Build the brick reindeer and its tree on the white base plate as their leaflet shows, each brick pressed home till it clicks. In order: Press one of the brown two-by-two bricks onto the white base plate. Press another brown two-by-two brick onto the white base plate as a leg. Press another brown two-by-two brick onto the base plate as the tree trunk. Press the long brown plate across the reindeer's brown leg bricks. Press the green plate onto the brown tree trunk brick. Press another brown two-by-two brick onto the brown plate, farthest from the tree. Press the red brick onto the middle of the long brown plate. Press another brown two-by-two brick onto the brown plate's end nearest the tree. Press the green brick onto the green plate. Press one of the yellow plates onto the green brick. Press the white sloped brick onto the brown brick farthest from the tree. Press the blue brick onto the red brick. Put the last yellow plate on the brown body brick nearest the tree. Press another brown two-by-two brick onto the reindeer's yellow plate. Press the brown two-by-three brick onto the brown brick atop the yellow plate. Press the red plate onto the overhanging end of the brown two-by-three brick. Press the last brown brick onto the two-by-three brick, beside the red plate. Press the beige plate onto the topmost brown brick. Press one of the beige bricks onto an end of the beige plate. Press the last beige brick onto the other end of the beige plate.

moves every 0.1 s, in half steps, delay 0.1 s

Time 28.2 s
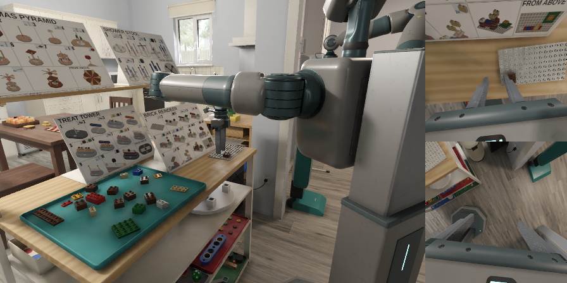C518 R646544566500600500590500543128e716456520 L508606533500600501542500591044e457519471

L399498390498486500500e436500373
L399498390498486500500e443500369
L399498390498486500500e449502362
L399498390500486500500e457502360
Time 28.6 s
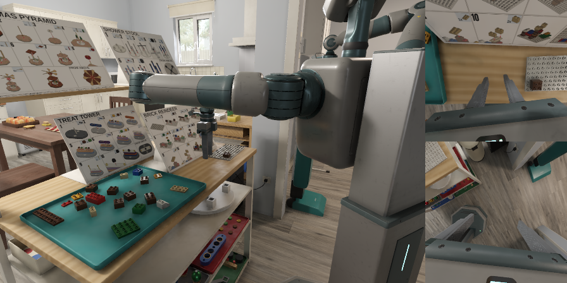C518 R646544565500600500590500543128e716456520 L492606516500600501535499594044e446519450

L397498391500484500500e467504362
L395496393498484500500e475504363
L394498397498486500500e483506365
L389498402498486502500e488508366
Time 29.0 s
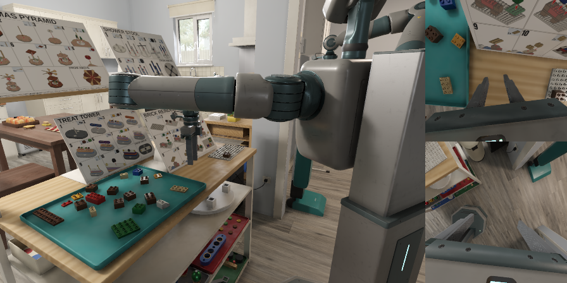C518 R646544565500600500590500543128e716457520 L475605499500600501527499596044e440519426

L386498405500486502500e497506374
L383498409500486502500
L380496412500486500500
L379498416500486500500
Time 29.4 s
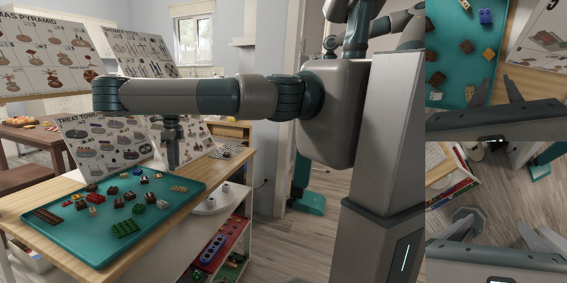C518 R646544565500600500590500543128e716457520 L457605484500600501519499598044e439520405

L377496418500484502500
L376498420498484502500
L376498422498486502500
L376496422500486502500
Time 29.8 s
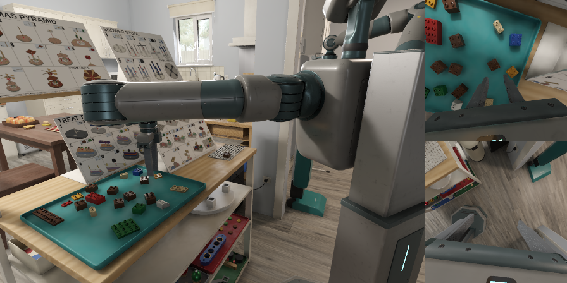C518 R646544565500600500590500543128e715457520 L437605471501600500511500599044e441522388

L377496424500486502500
L383496425500486502500
L394498432500488502500
L407498441500490502500
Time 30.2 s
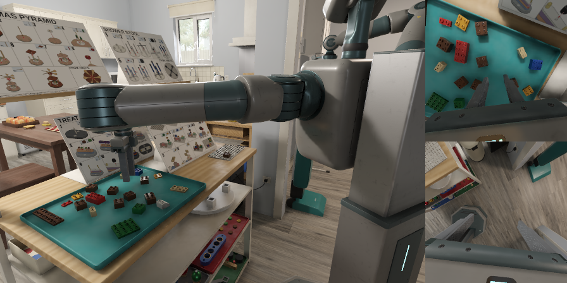C518 R646544565500600500590500543128e715456520 L418605459501600500504500600044e443523380

L428504454500492502500
L455514472
L477518485
hold
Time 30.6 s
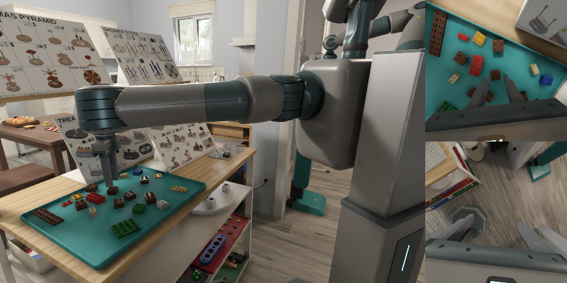C518 R646544565500600500590500543128e715456520 L406606452501600500499500600044e444524377

hold
hold
L502498498
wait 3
L504496501
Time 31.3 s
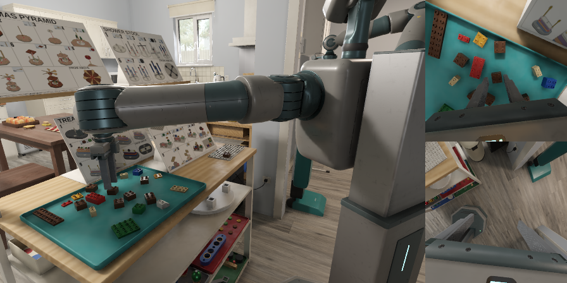C518 R646544565500600500590500543128e715456520 L405608451500600500499500600044e444524377

L506496501
hold
hold
hold
hold
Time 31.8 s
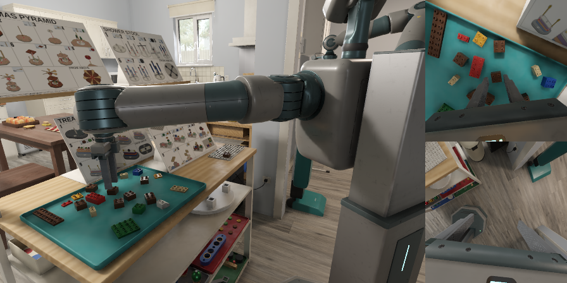C518 R646544565500600500590500543128e715456520 L406608452500600500499500600044e444524377

L502508500
L504516501
L504526501
L502530498
L502526498
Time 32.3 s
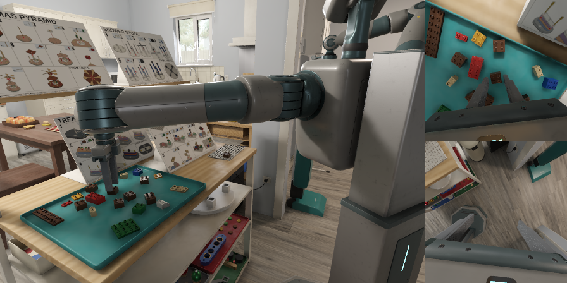C518 R646544565500600500590500543128e715456520 L406611452500600500499500600044e444524378

L502520498
L502510498
hold
hold
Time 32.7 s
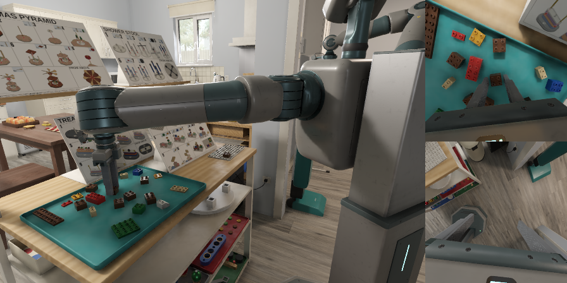C518 R646544565500600500590500543128e715456520 L406614452500600500499500600044e443525379

hold
L502498498500500500460
L502498500500500500460
L502498500500500500464
hold
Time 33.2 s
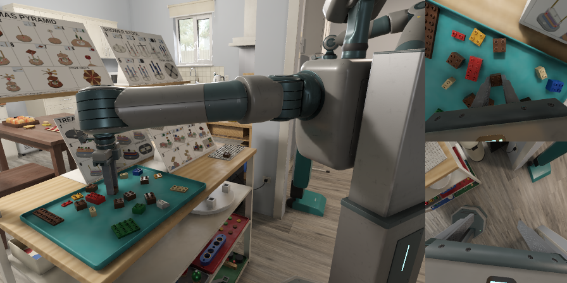C518 R646544565500600500590500543128e715456520 L406614452500600500499500600031e443525379

L502494498
L502474498
L508454502
L537448518500504500500
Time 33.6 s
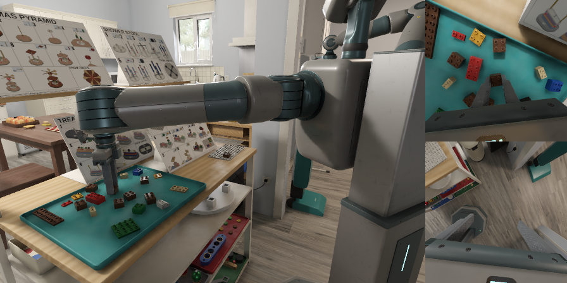C518 R646544565500600500590500543128e715456520 L406613452500600500499500600031e444525378

L569456538500508500500e496490507
L600470559500510500500e491490521
L616480569500512500500e489490532
Re498498502 L625488573500512500500e489490543
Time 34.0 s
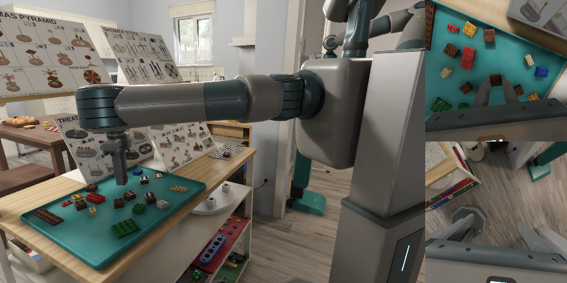C518 R646544565500600500590500543128e715456520 L416606458500600500503500600031e444523378

L627490575500512498500
L626490577500512498500
L624492578500512498500
L621494584500512498500e487490589
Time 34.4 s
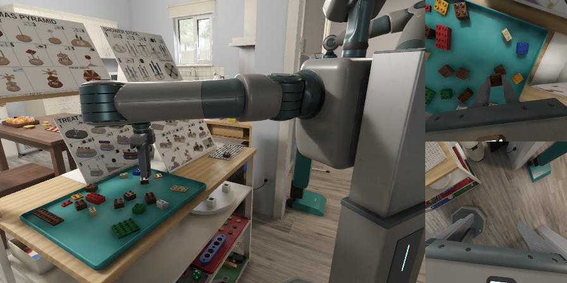C518 R646544565500600500590500543128e715456520 L436605471499600500510500600031e442522386

L618494587500512498500e486488601
L615494593500512498500e489482614
L612494596500512500500e493484623
L607496599500514500500
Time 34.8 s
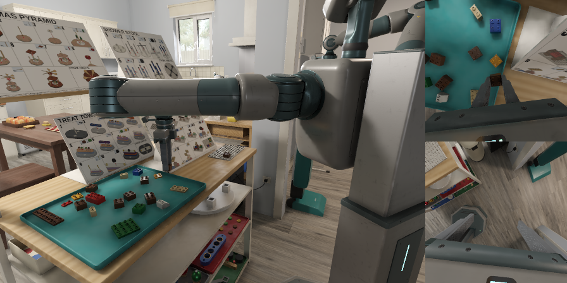C518 R646544565500600500590500543128e715456520 L455605485500600500516500599031e439520401

L605496601500514500500
L602496602502514498500
L602498604502512498500
L602498604502512498500
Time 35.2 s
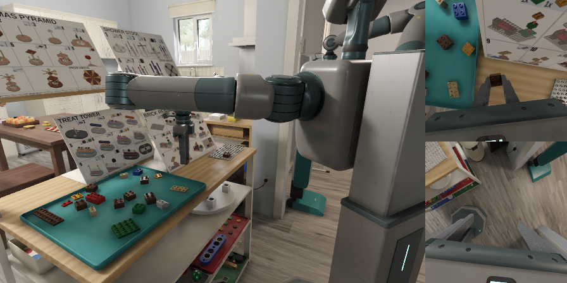C518 R646544565500600500590500543128e715457519 L471604502500600500524500597031e440519422

L602498606502512500500e538494645
Re499496506 L604498605500512500500e545494641
L602498604500512500500e553494641
L602498604502512500500e559504634
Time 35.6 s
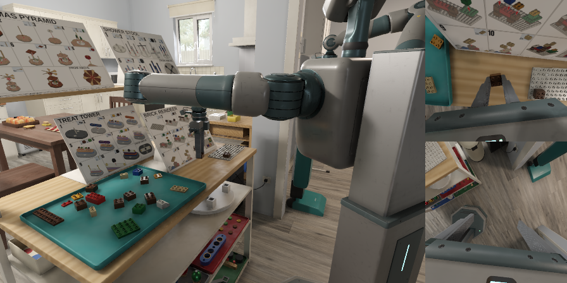C518 R646544566500600500590500543128e715456520 L489604521500600499531501595031e447518450

Re497504503 L602496606502512498500e564502627
L602498606502512498500
L600500604502514498500
L600496604502514500500
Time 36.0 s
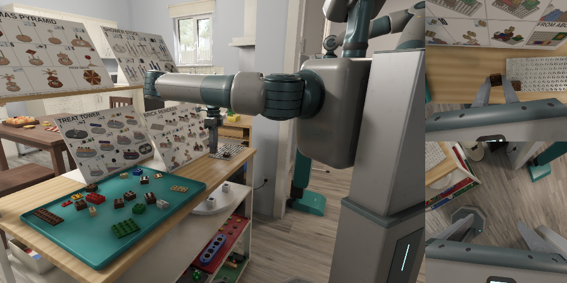C518 R646545565500600500590500543128e715456520 L503604536500600499536501593031e454518466

L600496604502512500500
L597498601502512500500e592506602
L590500594502510500500
L572514573502508500500
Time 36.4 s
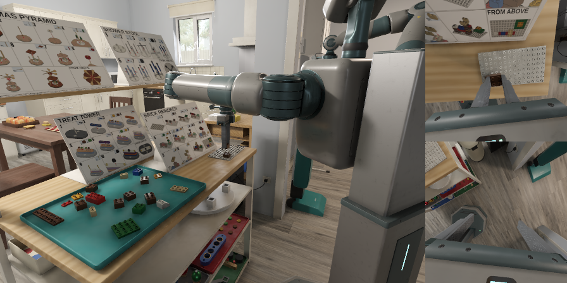C518 R646544566500600500590500543128e716456520 L519604553500600499543501590031e468519484

L554530553502506500500
L530540529
L512540513
L503528503
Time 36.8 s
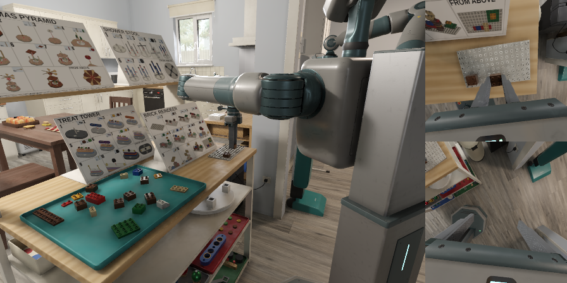C518 R646545566500600500590500543128e716456520 L528610562500600499546501589031e480523494

hold
hold
hold
L498498498
hold
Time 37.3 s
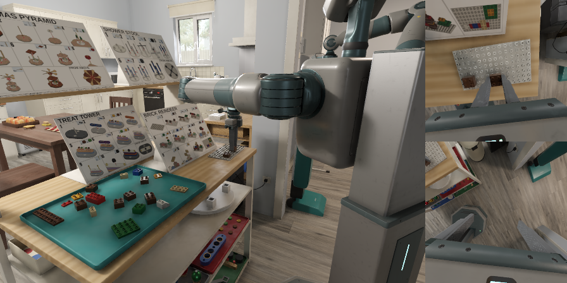C518 R646544566500600500590500543128e716456520 L528612562500600500546500589031e480525495

hold
hold
L495498495
hold
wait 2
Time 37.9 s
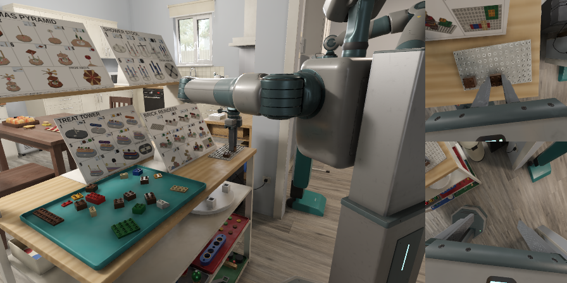C518 R646544566500600500590500543128e716456520 L527612562500600500546500589031e480525494

hold
L498500498
L498504498
L498506498
L498506498
L500506498
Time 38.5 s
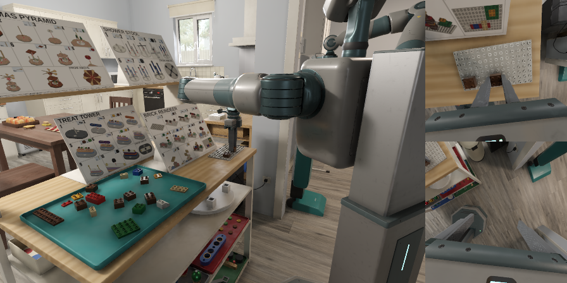C518 R646544566500600500590500543128e716456520 L527612562500600500546500589031e479525494

L501508496
L501512496
L499516496
L498520498
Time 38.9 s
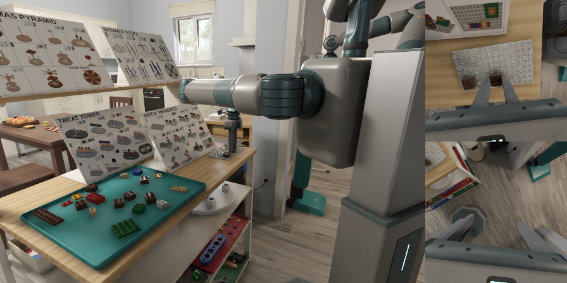C518 R646544566500600500590500543128e716456520 L527614562500600500546500589031e480526494

L498524498
L498524498
L499518496
L499510496
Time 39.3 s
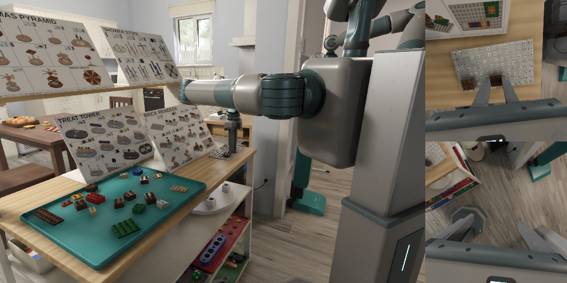C518 R647544565500600500590500543128e715456520 L527615562500600500546500589031e480527494

L499500496e500496500
L499496496e500490500
Le500494500
L499494496
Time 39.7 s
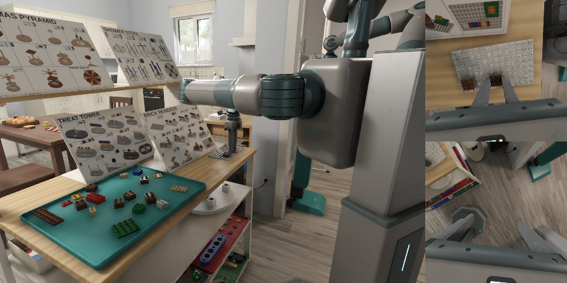C518 R646545566500600499590500543128e715456520 L527614562500600500546500589031e480526494

hold
hold
hold
hold
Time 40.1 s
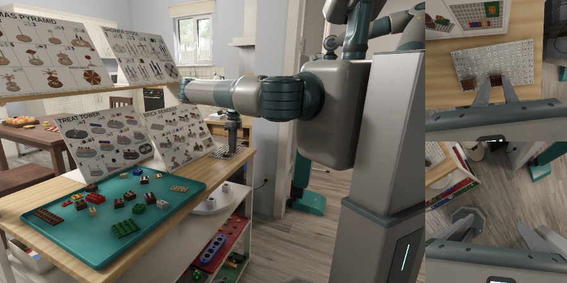C518 R646544566500600500590500543128e716457519 L527614562500600500546500589031e479526494

hold
hold
L500498498500500500513
hold
hold
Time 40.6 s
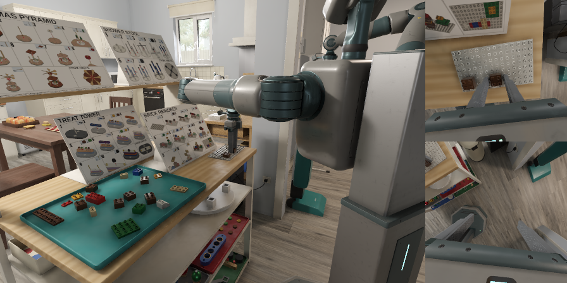C518 R646544566500600500590500543128e716457519 L527614562500600500546500589044e480526494

L498498498
L498486498
L498464498
L486450481502502500500
L463452453500506500500
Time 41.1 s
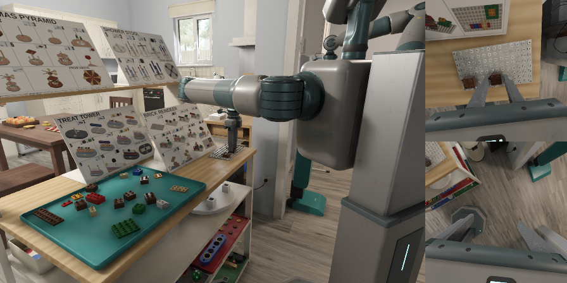C518 R646545566500600500590500543128e716457519 L527611562500600500546500589044e479525494

L438466421500510500500e428472435
L420480400500514498500
L410490388500516498500
L407496383500516500500
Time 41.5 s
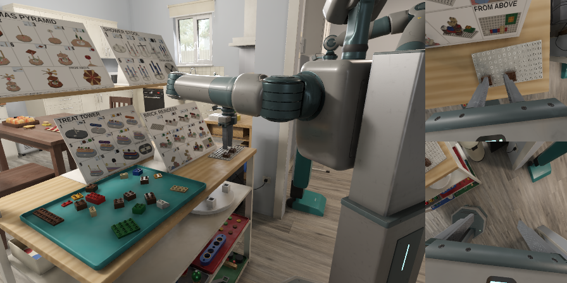C518 R646544566500600500590500543128e716457519 L518606550500600501551500586044e470520486

L407498383498516500500
L407498383498516500500e423492385
L407498383498516500500
L405498383498518500500
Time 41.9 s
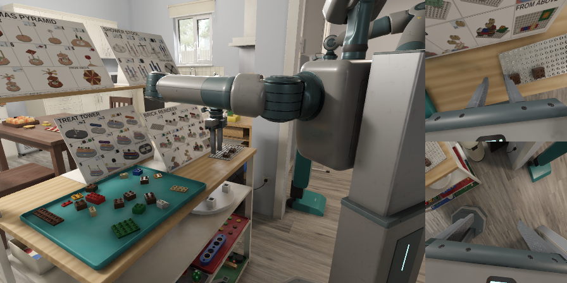C518 R646544566500600500590500543128e716457519 L503606532500600501558499581044e455519467

L405498381498518500500
L407498381498518502500
L407498383498516502500e456498365
L407498383498516502500e463498361
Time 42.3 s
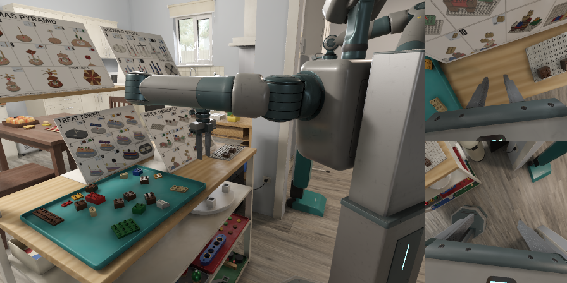C518 R646544565500600500590500543128e716457520 L488606514500600501566499575044e445519446

L407498383498516500500e470500356
L409498384500516500500e479506354
L409498384500516500500e487508354
L407498383500516502500e495508354
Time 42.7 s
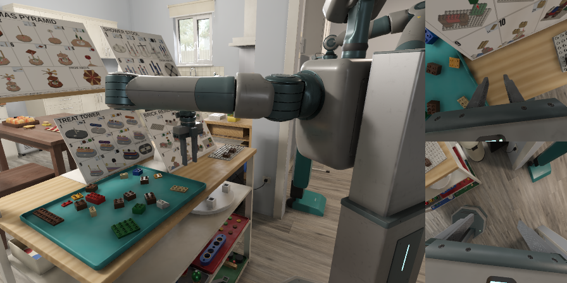C518 R646544565500600500590500543128e716456520 L471605493500600501573499568044e439519416

L407498383498516502500
L407498383498516502500
L409498384498518500500
L409498384500518500500
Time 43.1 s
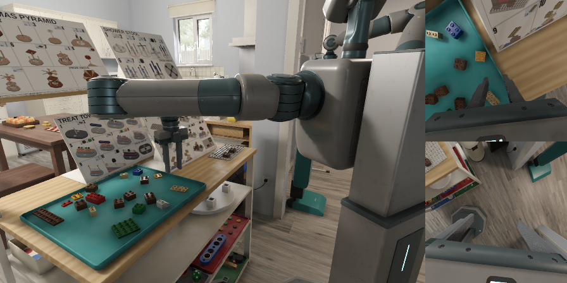C518 R646544565500600500590500543128e715457520 L456605474500600500579500561044e440521392

L409498384500516500500
L407498383500516502500
L409498384498516502500
L407496383498516502500
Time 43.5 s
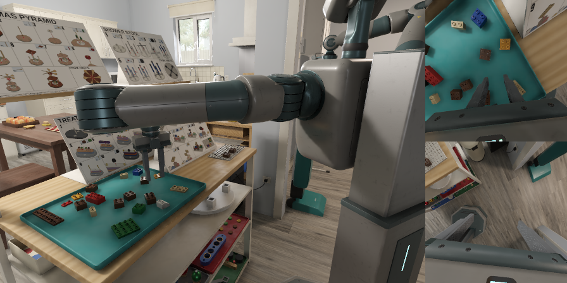C518 R646544565500600500590500543128e715456520 L443605458501600501584499554044e444523376

L410496388500516502500
L413496391500516502500e540514421
L421498401500514502500e534516438
L433498414500512502500
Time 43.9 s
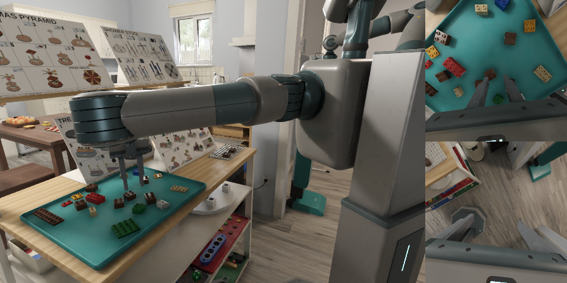C518 R646544565500600500590500543128e715456520 L428605441501600501589499546044e451525361

L449504434500510502500
L469516456
L485520476
hold
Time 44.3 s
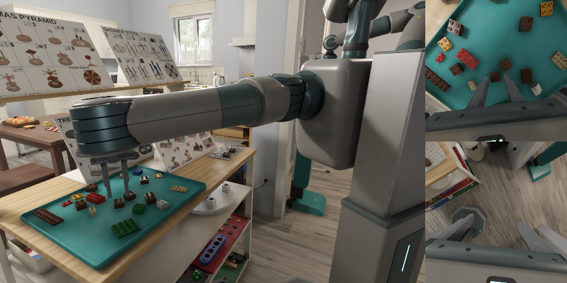C518 R646544565500600500590500543128e715456520 L420606430500600501591499541044e455527353

L499506496
hold
hold
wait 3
L505496503
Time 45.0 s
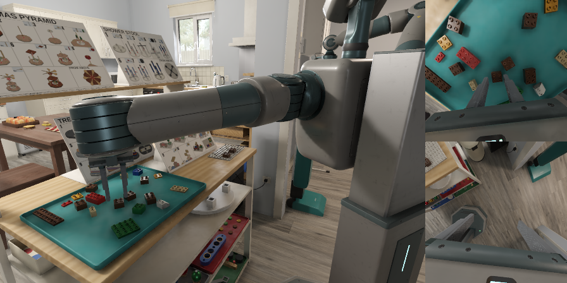C518 R646544565500600500590500543128e715456520 L420608430500600500591500541044e455527353

hold
hold
L504498501
hold
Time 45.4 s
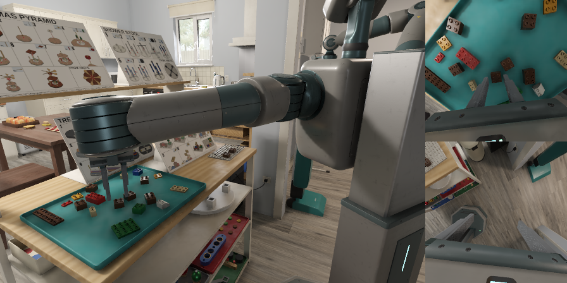C518 R646544565500600500590500543128e715456520 L420608430500600500591500541044e455527353

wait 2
L502508498
L502516498
L503526497500502500500
L502528498
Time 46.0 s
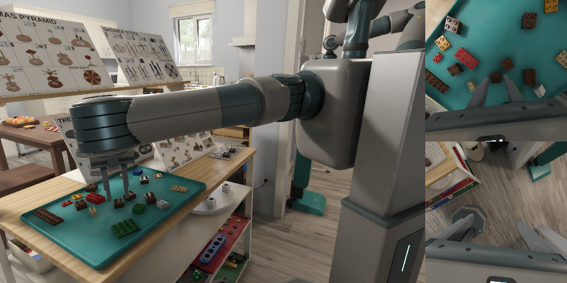C518 R646544565500600500590500543128e715456520 L420610430500600500591500541044e455527354

L502526498
L502520498500500500500
hold
hold
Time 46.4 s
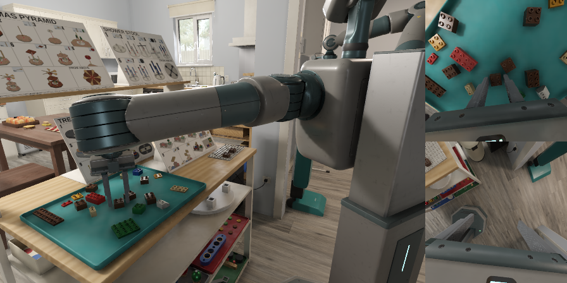C518 R646544565500600500590500543128e715456520 L420614430500600500591500541044e454527354

hold
hold
L500498500500500500460
L500498500500500500460
L502498500500500500470
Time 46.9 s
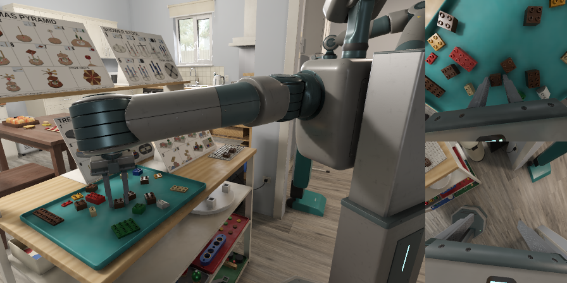C518 R646544565500600500590500543128e715456520 L420614430500600500591500541030e454527354

L502498498
L502484498
L502462498
L512444513500498500500
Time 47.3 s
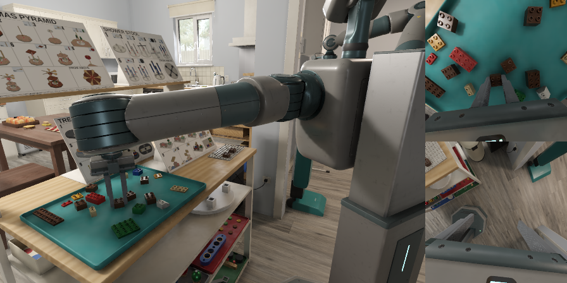C518 R646544565500600500590500543128e715456520 L420614430500600500591500541031e454527355

L528438539500496500500
L550448572500492500500
L566468599500488500500
L579488616500486500500
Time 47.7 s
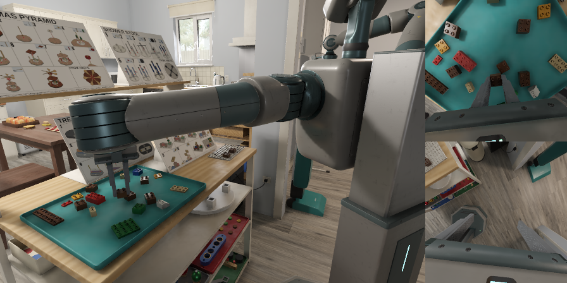C518 R646544565500600500590500543128e715456520 L423606435500600501591500542031e453526356

L584498623500486500500
L585500625500484500500
L585500623500484498500e455484619
Re500496502 L585500623500484498500e462480627
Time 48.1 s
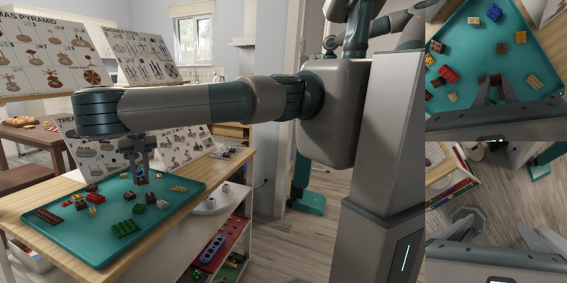C518 R646544565500600500590500543128e715456520 L436605454499600500587501550031e446524371

L585500623502484498500e469480632
L585500625502484500500e473482641
L585500625502484500500e480486645
L587498626502484500500e488486649
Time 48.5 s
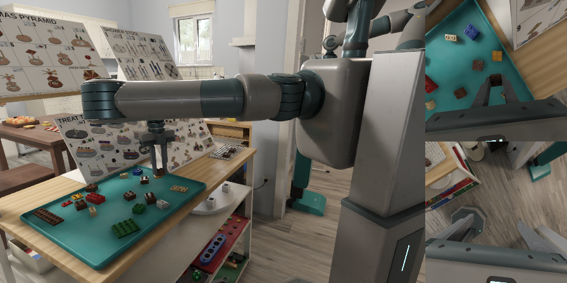C518 R646544565500600500590500543128e715456520 L449605474500600500582500557031e440521391

L587500626502484498500e496486649
L585500623502484498500
L585500623500484498500
L583500625500484500500
